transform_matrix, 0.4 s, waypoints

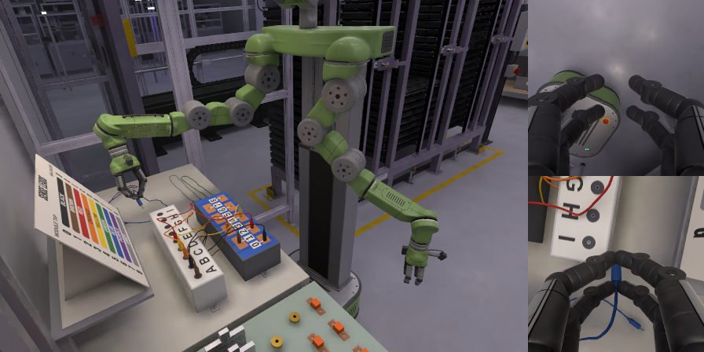R 658 -253 1009, 0 38 -93, 100 4 1, 0, tips 19 -5 147, 18 6 147, -18 9 146, -18 -9 147. L 4 489 670, 0 1 -100, 89 47 0, 24, tips 18 20 146, 18 -20 147, -18 -20 147, -18 20 147. Base. Camera 917 777 1586, -56 -67 -49, -75 66 -6
right matrix: -0.046 0.999 -0.003 0.658 0.925 0.044 0.378 -0.253 0.378 0.015 -0.926 1.009; gripper: 0.000; thumb: 0.019 -0.005 0.147; index: 0.018 0.006 0.147; middle: -0.018 0.009 0.146; ring: -0.018 -0.009 0.147
left matrix: -0.465 0.885 -0.002 0.004 0.885 0.465 0.008 0.489 0.008 0.002 -1.000 0.670; gripper: 0.024; thumb: 0.018 0.020 0.146; index: 0.018 -0.020 0.147; middle: -0.018 -0.020 0.147; ring: -0.018 0.020 0.147
base: 0.000 0.000 0.000

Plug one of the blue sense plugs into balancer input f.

right matrix: -0.459 0.886 -0.068 0.641 0.873 0.464 0.149 -0.201 0.164 0.009 -0.986 1.019; thumb: 0.019 0.004 0.142; index: 0.018 -0.009 0.140; middle: -0.018 -0.005 0.140; ring: -0.018 0.005 0.141
left matrix: -0.463 0.886 -0.003 0.004 0.886 0.464 0.008 0.490 0.008 0.001 -1.000 0.669; gripper: 0.023; ring: -0.018 0.019 0.147
